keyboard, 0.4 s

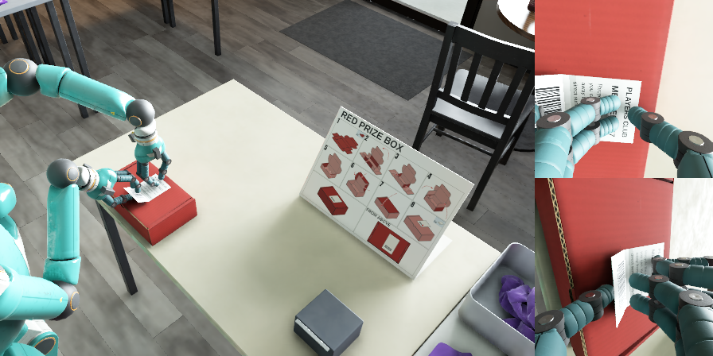R -366 1011 924, 46 76 46, 54 -65 53, 13, tips 0 -17 145, 12 13 147, -12 13 146. L -305 1021 989, 4 100 -2, 70 -2 72, 7, tips 0 13 145, 12 -12 146, -12 -12 146. Base. Camera 1913, 1 72 70, 100 -2 0

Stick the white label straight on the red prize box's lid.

R> s1 x2 thumb 0 2 1 L> z3 index 0 -1 1
